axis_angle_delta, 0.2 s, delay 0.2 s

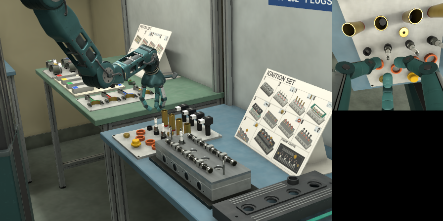R 431 377 120, 0 0 -100, -40 -92 0, 26, tips 0 -22 152, 19 11 152, -18 11 152. Base. Camera 180 -1392 715, 16 93 -33, 98 -18 -6

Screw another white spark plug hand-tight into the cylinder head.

position: -0.1 -0.1 -3.5; rotation: 0.49 -0.87 -0.06 0.4; gripper: 2.5; thumb: 0.0 0.0 0.0; index: -0.1 -0.1 0.0; middle: 0.1 0.0 0.0
